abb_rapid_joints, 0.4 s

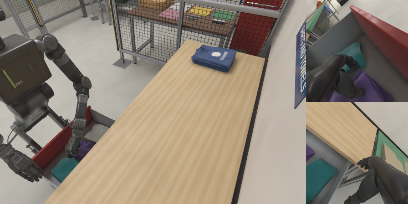R joints 43 82 -77 137 21 -58 76, 323 -293 883, 0 0 -100, 100 1 0, 96, tips 15 -12 123, 21 106 124, 4 106 125, -13 107 122, -28 103 103. L joints 20 11 -60 82 -132 57 137, 284 -66 669, -5 5 -100, 0 100 5, 54, tips 15 -12 125, 24 -81 125, 6 -81 125, -10 -40 66, -21 -39 60. Torso joints 346. Base. Camera 1028 -361 1761, -33 61 -72, 88 47 0
T_ROB_R: MoveAbsJ [42.8,81.7,-77.2,137.3,21.4,-57.5,75.6], vmax, fine, tool0;
T_ROB_R: g_MoveTo 96.0;
T_ROB_R: Set_thumb [15.3,-12.2,122.8];
T_ROB_R: Set_index [20.8,106.5,123.9];
T_ROB_R: Set_middle [4.3,106.2,125.3];
T_ROB_R: Set_ring [-12.5,107.2,121.8];
T_ROB_R: Set_little [-27.5,103.2,102.8];
T_ROB_L: MoveAbsJ [20.3,11.3,-60.1,81.5,-132.0,57.2,137.3], vmax, fine, tool0;
T_ROB_L: g_MoveTo 54.1;
T_ROB_L: Set_thumb [14.8,-12.2,124.5];
T_ROB_L: Set_index [23.8,-81.3,125.2];
T_ROB_L: Set_middle [6.3,-81.2,125.0];
T_ROB_L: Set_ring [-9.7,-39.9,66.0];
T_ROB_L: Set_little [-21.0,-39.0,59.7];
Set_torso [346.1];
Set_base [0.0,0.0,0.0];

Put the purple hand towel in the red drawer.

T_ROB_R: g_MoveTo 95.6;
T_ROB_R: Set_thumb [15.3,-12.3,122.7];
T_ROB_R: Set_index [21.0,106.8,124.1];
T_ROB_R: Set_middle [4.3,106.1,125.3];
T_ROB_R: Set_little [-27.7,104.3,102.3];
T_ROB_L: MoveAbsJ [20.6,11.3,-60.2,82.0,-131.8,57.8,137.2], vmax, fine, tool0;
T_ROB_L: Set_thumb [14.8,-12.4,124.5];
T_ROB_L: Set_index [23.8,-82.2,124.7];
T_ROB_L: Set_ring [-9.7,-39.8,65.5];
T_ROB_L: Set_little [-20.7,-39.0,59.6];
Set_base [0.0,0.2,0.0];
